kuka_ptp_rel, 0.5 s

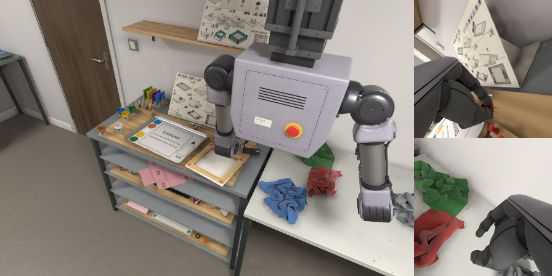R joints -13 22 131 16 -84 14, 380 -329 253, -8 0 -100, 100 0 -8, 11, tips 15 28 125, 22 65 126, 5 43 74, -11 40 66, -27 38 59. L joints 3 -3 69 -69 -57 81, 480 368 108, 9 42 -91, -60 -70 -38, 0, tips 14 -35 125, 21 -54 126, 5 -44 66, -12 -42 59, -28 -39 53. Torso joints 737. Base. Camera -722 -86 1019, 71 34 -61, 44 -90 2

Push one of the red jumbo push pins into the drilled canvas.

R: PTP_REL {A1 -0.01, A2 -0.09, A3 0.01, A4 -0.05, A5 -0.02, A6 -0.05}
L: PTP_REL {A1 -4.90, A2 -0.94, A3 2.00, A4 -8.55, A5 9.77, A6 -10.76}
L: GRIP(0.5)
L: SET_index({index_x 0.1, index_y 0.3, index_z -0.7})
